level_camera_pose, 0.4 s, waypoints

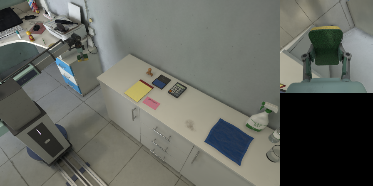R -606 1169 1464, 0 100 0, -32 0 95, 55. Base. Camera 1648, -1 77 64, 100 1 0
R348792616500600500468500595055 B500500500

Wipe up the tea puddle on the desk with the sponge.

R321794633500600500448500585052
